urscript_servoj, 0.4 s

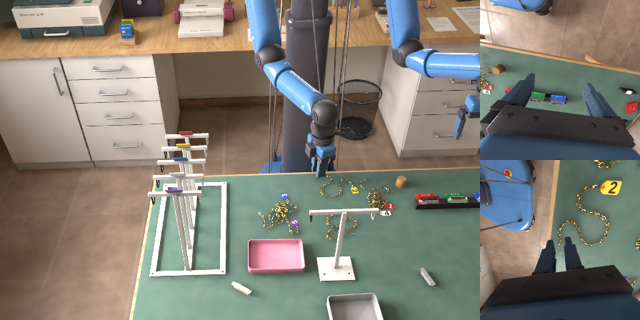R joints -26 14 79 0 -93 96, 473 -23 31, -1 -1 -100, 94 34 -1, 21. L joints 29 16 98 0 -114 -29, 464 433 155, 0 0 -100, 0 100 0, 94. Torso joints 758. Base. Camera 1586 -247 1055, -75 -1 -66, 1 100 -3
servoj([-0.4559, 0.2379, 1.3746, 0.0001, -1.6236, 1.6773]) # right
rq_move(198) # right
servoj([0.5136, 0.2794, 1.7069, -0.0002, -1.9865, -0.5137]) # left
rq_move(0) # left
set_torso([0.758])
set_base([0.000, 0.000, 0.0000])

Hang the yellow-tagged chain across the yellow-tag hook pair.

servoj([-0.4545, 0.2385, 1.3086, 0.0026, -1.5471, 1.6826]) # right
servoj([0.5138, 0.2800, 1.7054, 0.0000, -1.9859, -0.5138]) # left
set_base([0.000, 0.000, -0.0001])
